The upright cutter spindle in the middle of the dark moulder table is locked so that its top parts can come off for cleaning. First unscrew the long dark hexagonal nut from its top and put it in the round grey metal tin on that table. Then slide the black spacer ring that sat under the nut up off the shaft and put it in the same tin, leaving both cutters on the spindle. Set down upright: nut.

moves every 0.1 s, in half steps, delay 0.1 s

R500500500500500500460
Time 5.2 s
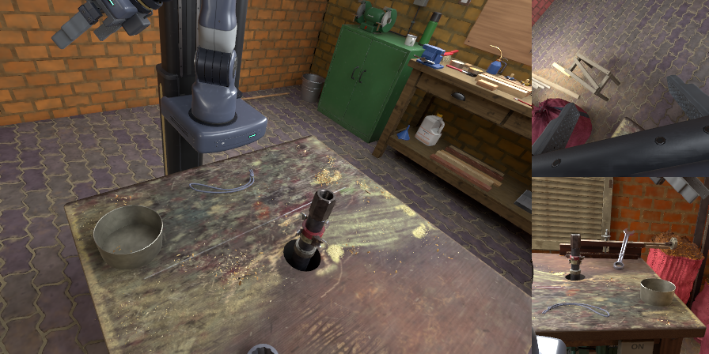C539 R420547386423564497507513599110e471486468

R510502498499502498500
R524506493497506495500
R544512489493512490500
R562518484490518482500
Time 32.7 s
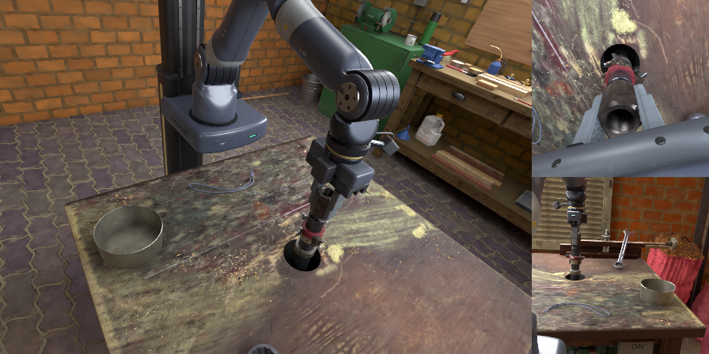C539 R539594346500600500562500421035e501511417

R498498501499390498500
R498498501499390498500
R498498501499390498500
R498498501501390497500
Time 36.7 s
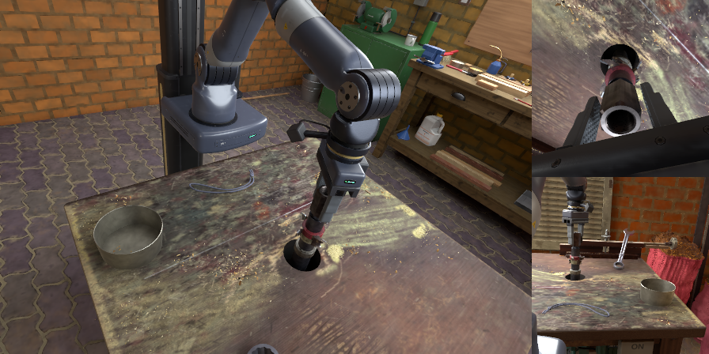C539 R539594346500600500513500599050e501511416

R498498501502612499500
R498498501502612499500
R498500501500610500500
R498498501500610500500
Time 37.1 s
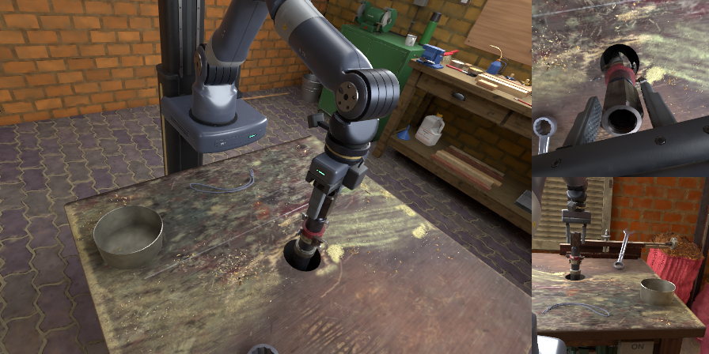C539 R539594346501600501576499565050e501511416

R498498501500612500500
R498498501500610500500
R499500503500610500500
R498498501500610500500
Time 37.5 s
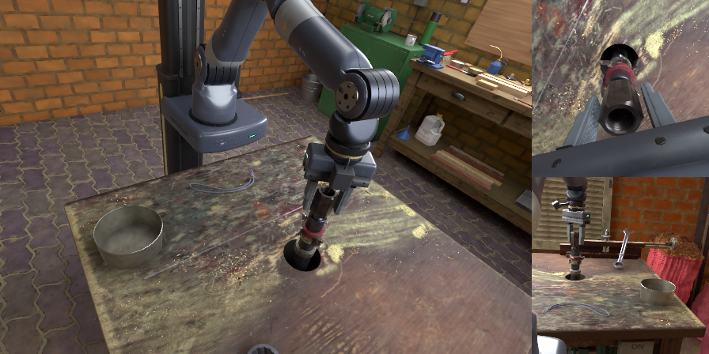C539 R539594346500600500597499477050e501511417

R498498501500610500500
R498498501500610500500
R498500501500612500500
R498498501500612500500
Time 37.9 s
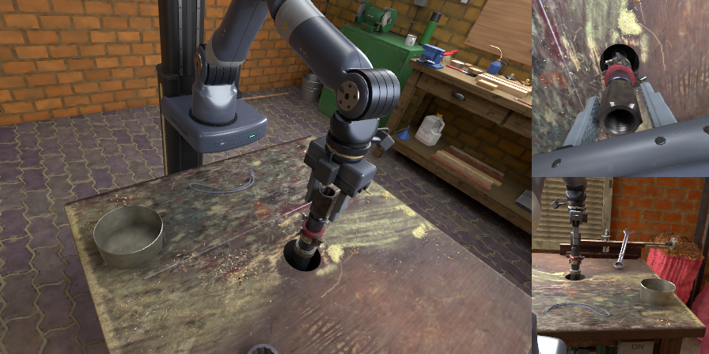C539 R539594346500600499550500413050e501511417

R497498502500602500500
R497498502499586498500
R498498501499552498500
hold
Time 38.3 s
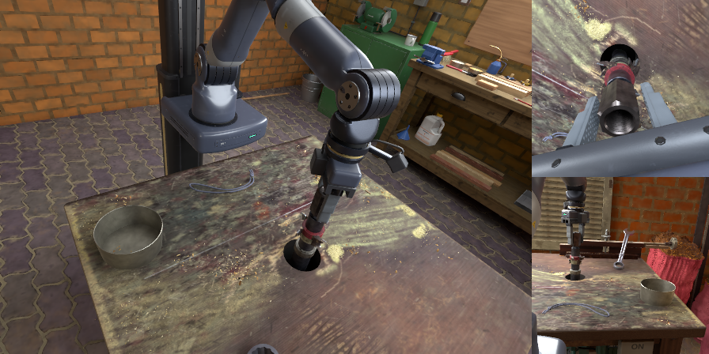C539 R539594346500600499487499401050e501511417

hold
R498500501500500500460
R498500501500500500460
R498498501500500500460
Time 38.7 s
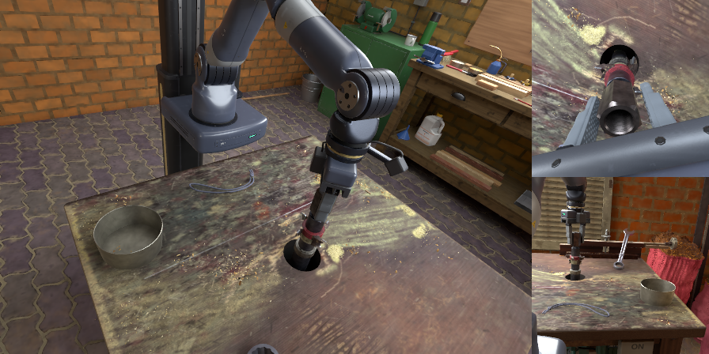C539 R539594346500600499478499402045e501511417

R498498501500500500463
hold
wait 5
R497498499500462500500
R497498499500424500500
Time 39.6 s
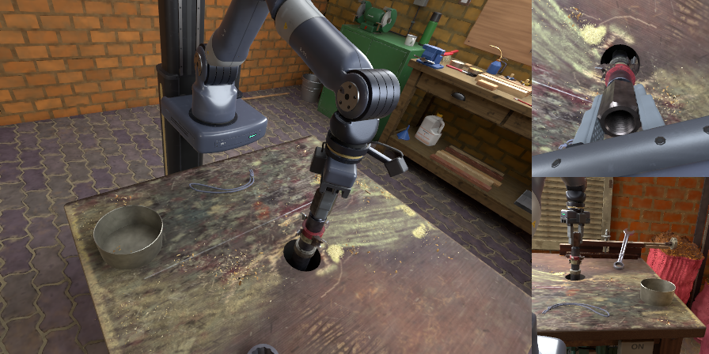C539 R539594346500600500478500402035e501511417

R498498501500404500500
R498498501499394498500
R498498501499390498500
R498498501499390498500
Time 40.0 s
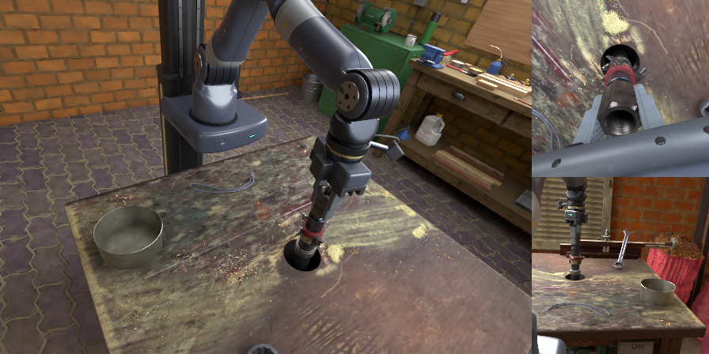C539 R539594346500600500553500415035e501511417

R498498501499392498500
R498498501499390498500
R498498501499390498500
R498498501499390498500
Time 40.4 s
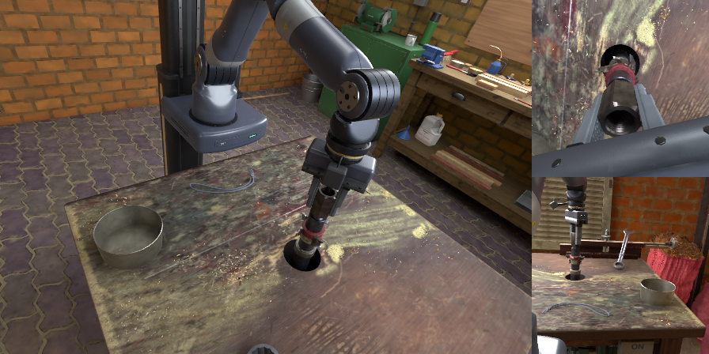C539 R539594346500600500596500472035e501511417

R498498501499388498500
R498498501499388498500
R498498501499388498500
R498498501499388498500
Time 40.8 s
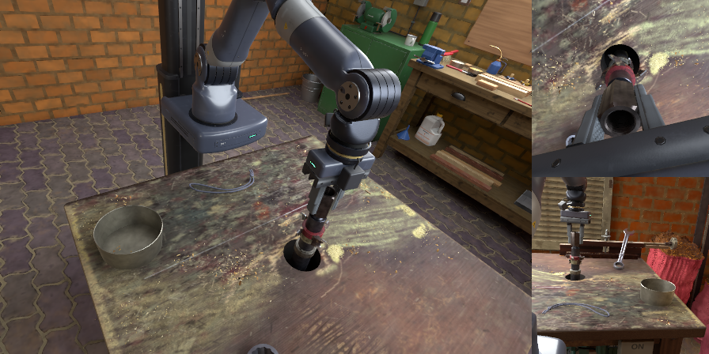C539 R539594346500600500586500551035e501511417

R498498501501390497500
R498498501501388497500
R498498501501390497500
R498498501502390499500
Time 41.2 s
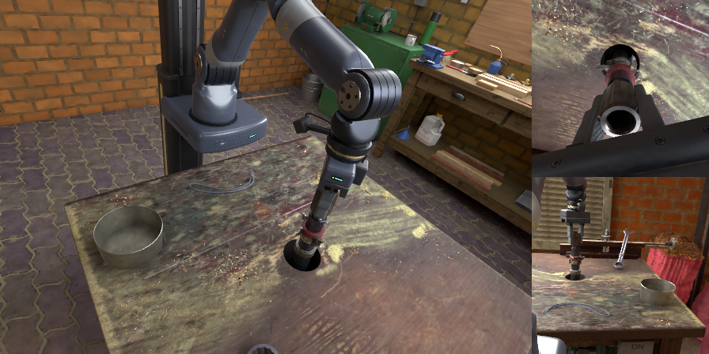C539 R539594346499600500519500598035e501511417

R498498501502390499500
R498498501502390499500
R497498499502390499500
R497498499502390499500
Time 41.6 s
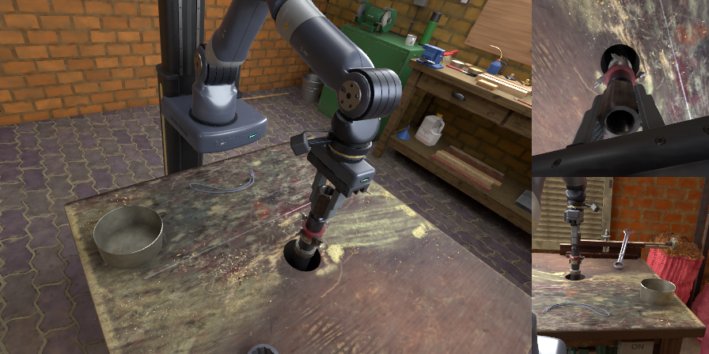C539 R539594346499600500440499580035e501511417

R497498499500390500500
R497498499500392500500
R497498499500398500500
R497498499500412500500
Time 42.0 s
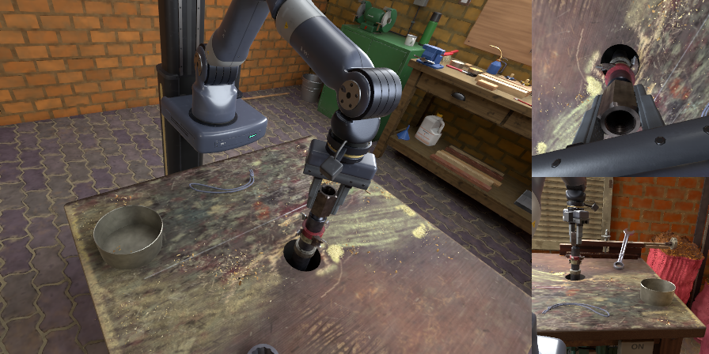C539 R539594346499600500400499501035e501511417

R497498499500446500500
hold
hold
hold
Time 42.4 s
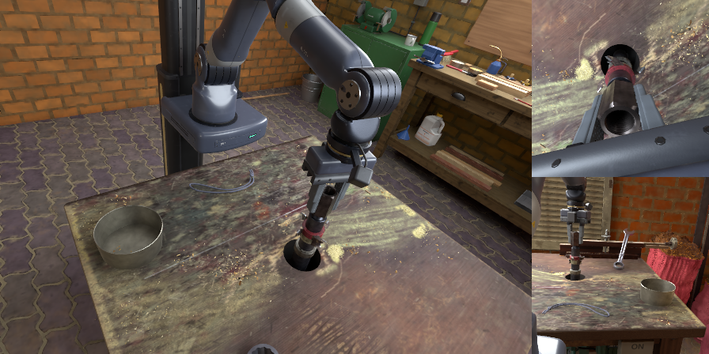C539 R539594346499600500405499469035e501511417

R497498499500500500515
hold
R498498501
hold
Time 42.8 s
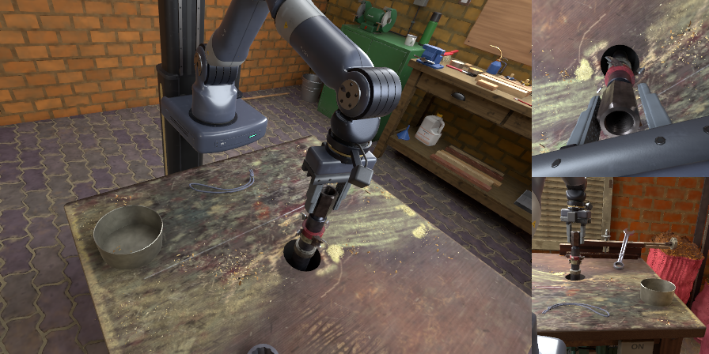C539 R539593346499600500405499468050e501511417

R499498503500520500500
R498498501500556500500
R498498501500586500500
R498498501500602500500
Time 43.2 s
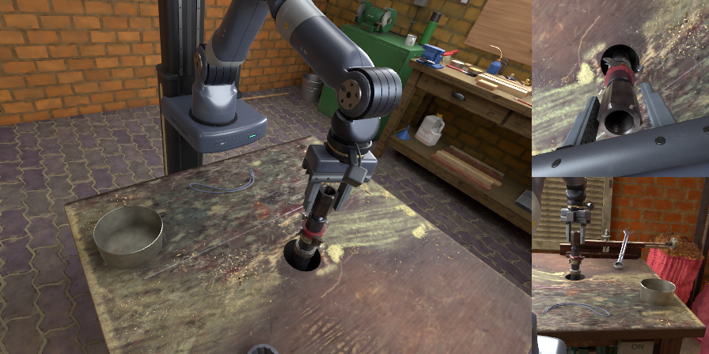C539 R539593346499600500401499487050e501511417

R498498501500608500500
R498498501500610500500
R498500504502612499500
R498500504502610499500
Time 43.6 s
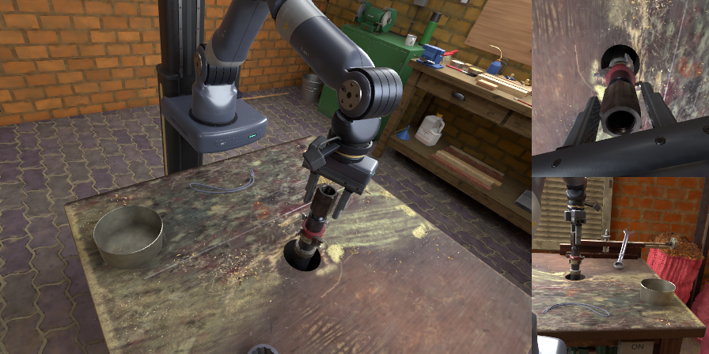C539 R539593346499600500421499562050e501511416

R498498501500610500500
R498498501500612500500
R498498501500610500500
R498498501500610500500
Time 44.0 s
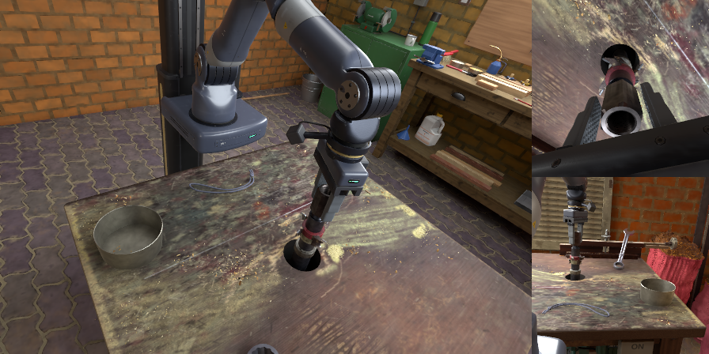C539 R539593346500600501492499600050e501511417

R498498501500610500500
R498498501500610500500
R498498501502610499500
R498498501502610499500
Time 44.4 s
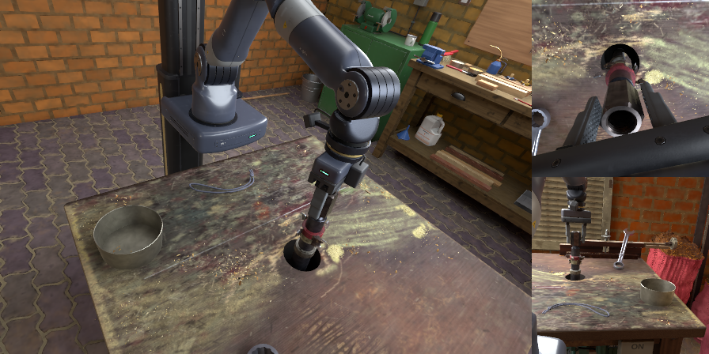C539 R539593346500600500569500573050e501511417

R498498501500614500500
R498498501500612500500
R499498503500610500500
R498498501500610500500
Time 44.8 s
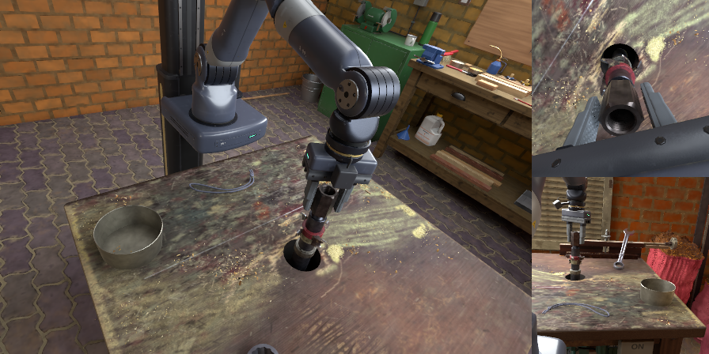C539 R539593346501600500600499498050e500511417

R498498501500612500500
R498498501500610500500
R498498501500610500500
R498498501500610500500
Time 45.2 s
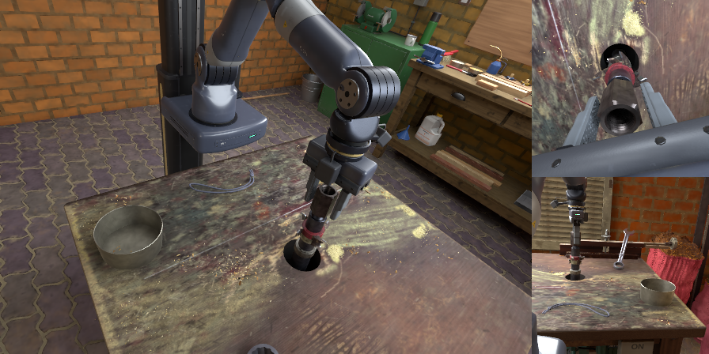C539 R539593346500600499566500425050e501511417

R498500501500606500500
R498500501499596498500
R498498501499570498500
R498496501500534500500
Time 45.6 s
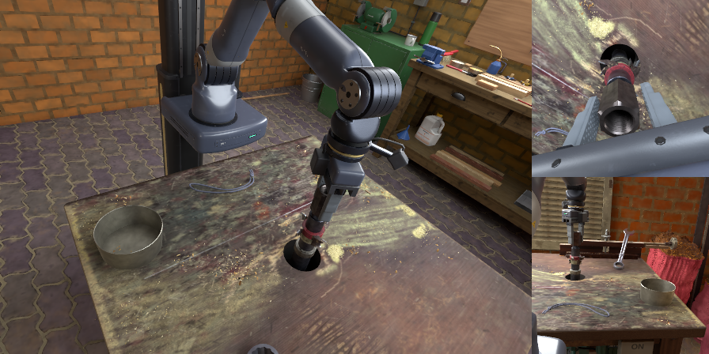C539 R539593346500600499494499400050e501511417

R498498501
hold
R498500501500500500460
R498498501500500500460
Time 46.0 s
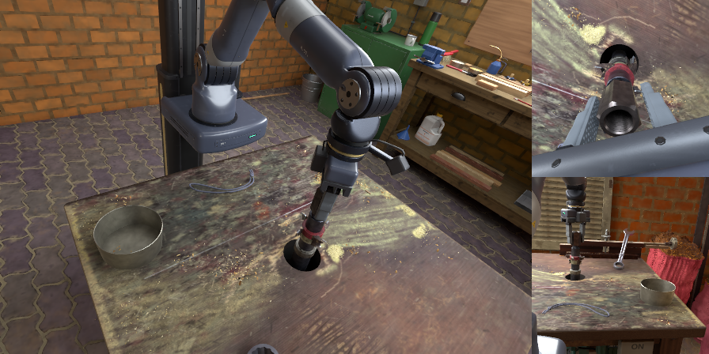C539 R539593346499600499479499402050e501511417

R499498503500500500460
R498498501499500498463
hold
hold
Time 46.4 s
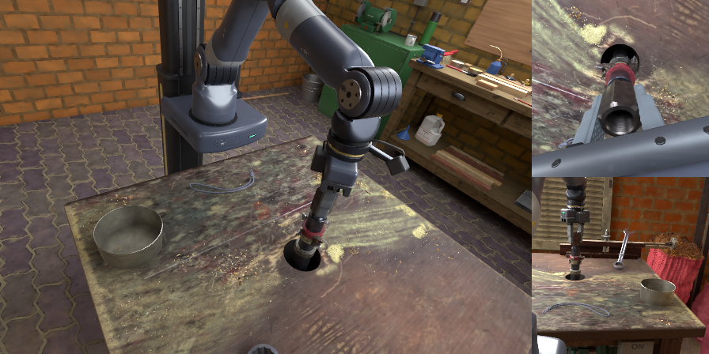C539 R539593346499600500479500402035e501511417

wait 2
R497498499499462498500
R497498499499424498500
R497498499499402498500
R498498501499394498500
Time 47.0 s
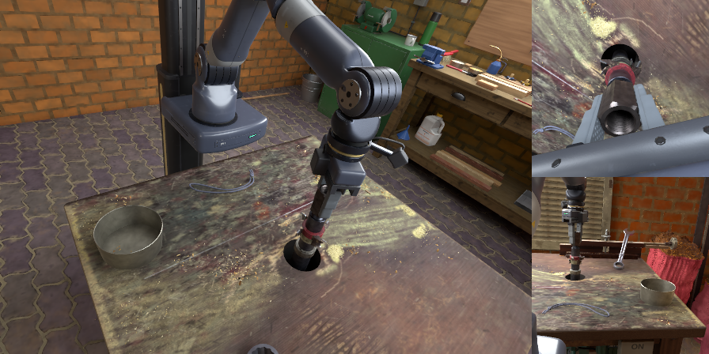C539 R539593346499600500514500401035e501511417

R498498501499388498500
R498498501499388498500
R497498499499388498500
R497498499499388498500
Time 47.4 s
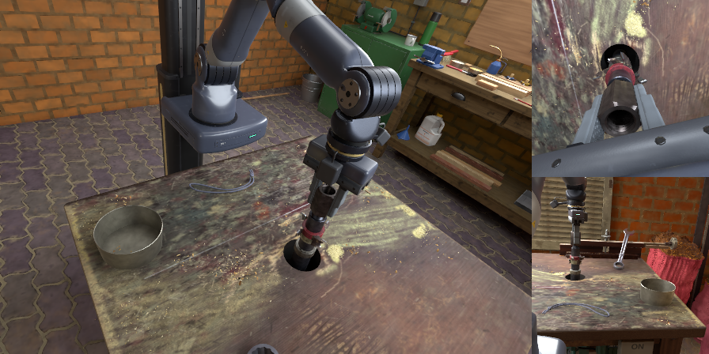C539 R539593346500600500583500444035e501511417

R497498499499390498500
R498498501499388498500
R498498501501390497500
R498498501502390499500
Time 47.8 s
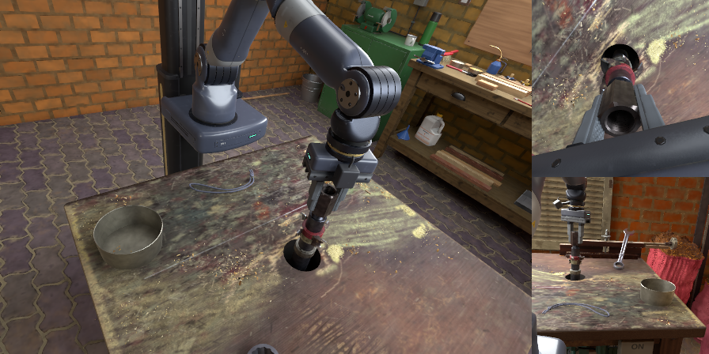C539 R539593346500600500597500523035e501511417

R498498501502390499500
R498498501502390499500
R498498501502388499500
R498498501500386500500
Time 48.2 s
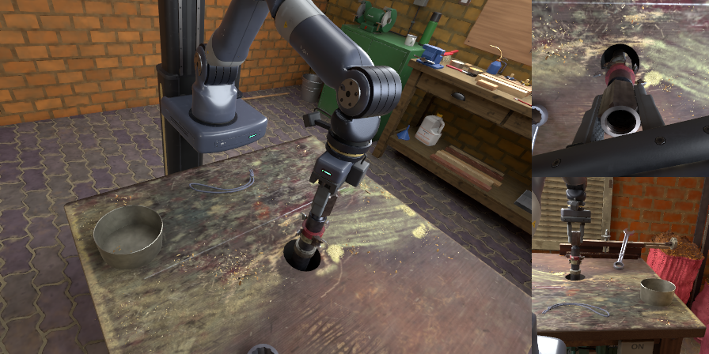C539 R539593346500600500549500587035e501511417

R498498501500388500500
R498498501500388500500
R498498501500390500500
R497498499500388500500
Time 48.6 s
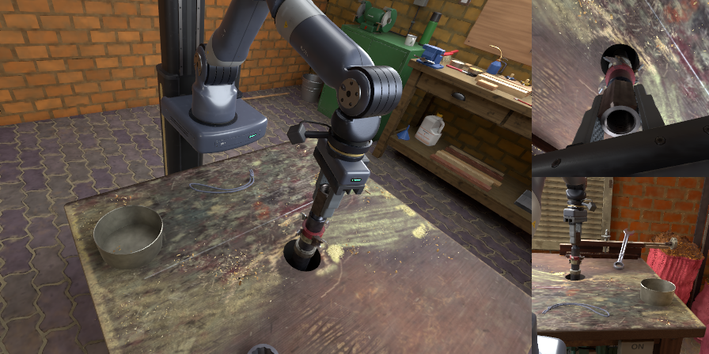C539 R539593346500600500468500595035e501511417

R497498499500388500500
R497498499500388500500
R498498501500388500500
R498498501500390500500
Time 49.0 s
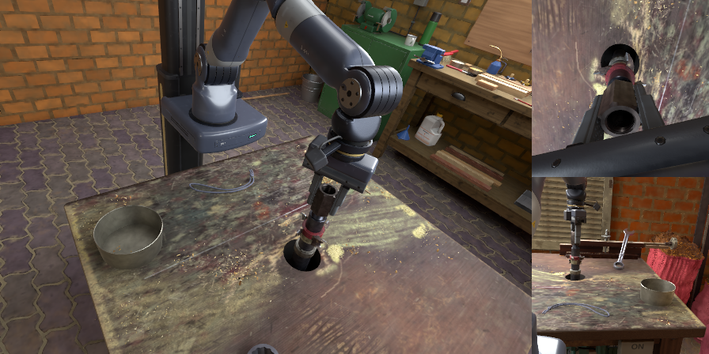C539 R539593346499600500404499529035e501511417

R498498501500400500500
R497498499500412500500
R497498499500448500500
hold
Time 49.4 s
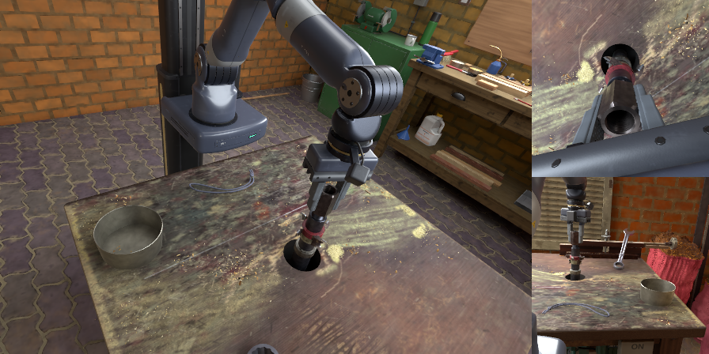C539 R539593346499600500404499472035e501511417

hold
hold
R498498501500502500515
hold
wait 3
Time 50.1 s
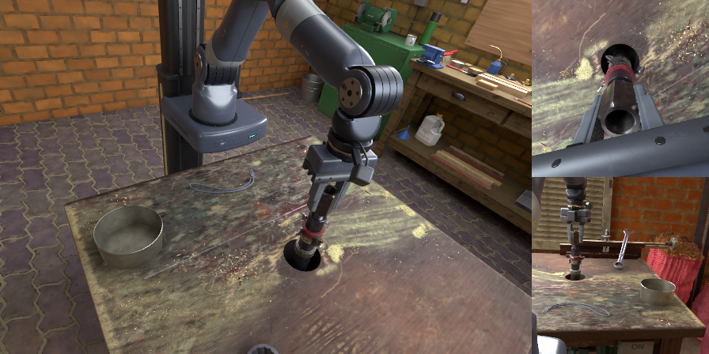C539 R539593346499600500405499469037e501511417

hold
R498498501
hold
R498498501500518500500
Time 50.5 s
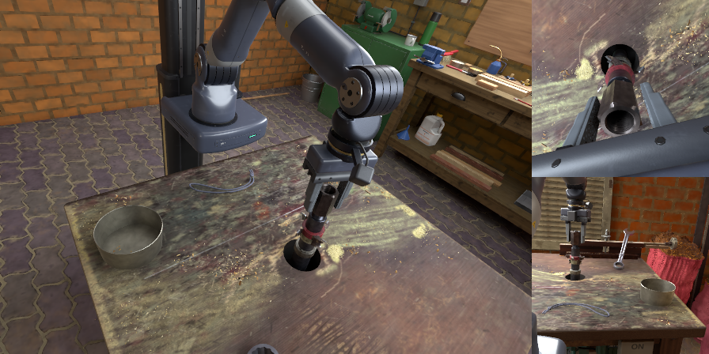C539 R539593346499600500405499469050e501511417

R498498501500554500500
R498500501500584500500
R498500501500602500500
R497498502500608500500
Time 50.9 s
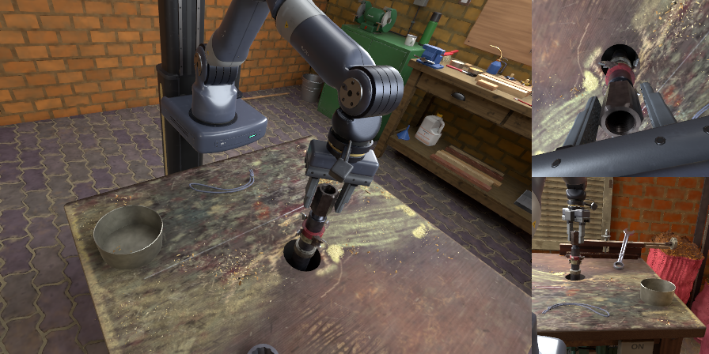C539 R539593346499600500401499515050e501511417

R497498502500610500500
R498498501500612500500
R499498503500612500500
R499498503500610500500
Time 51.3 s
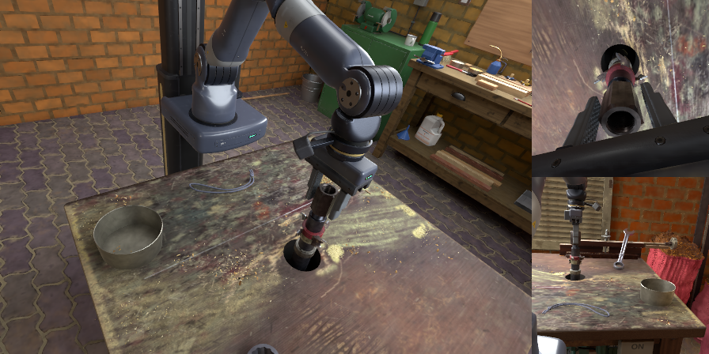C539 R539593346500600501444499583050e501511417

R498498501500612500500
R498498501500610500500
R498498501500610500500
R498498501500612500500
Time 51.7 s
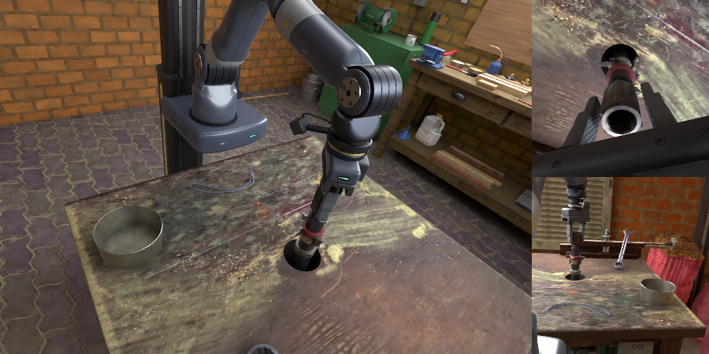C539 R539592346500600500533500594050e501511417

R498500501502612499500
R498500501502610499500
R498498501500610500500
R498498501500612500500
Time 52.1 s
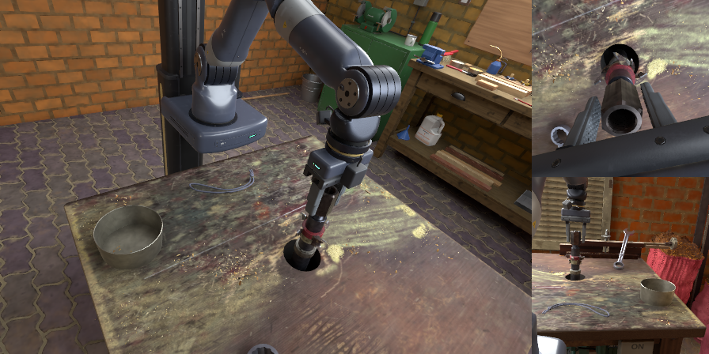C539 R539593346501600501587499549050e500511417

R499498503500612500500
R498498501500612500500
R498498501500610500500
R498498501500612500500
